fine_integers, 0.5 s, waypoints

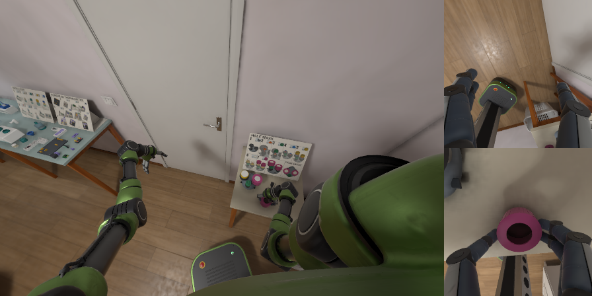R 334 -406 837, 0 0 -100, -55 -84 0, 60, tips 0 -38 145, 12 40 147, -12 39 146. L 717 221 1031, 5 0 -100, 55 -84 3, 126, tips 0 75 145, 12 -74 147, -12 -74 147. Base. Camera 106 -23 1833, 59 -19 -79, -30 -95 0
33365,-40558,83660,30088,-8926,22,5987,0,-3756,14457,1152,3982,14653,-1152,3900,14629,71683,22125,103075,29960,8921,684,12610,0,7517,14544,1151,-7408,14653,-1151,-7408,14653,0,0,0

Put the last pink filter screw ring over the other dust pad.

34037,-40365,91553,30161,-8656,32,4487,0,-262,13310,1151,982,13954,-1152,1001,13930,71666,22124,103086,29958,8921,673,12610,0,7520,14542,1151,-7410,14652,-1152,-7410,14652,-5,5,5
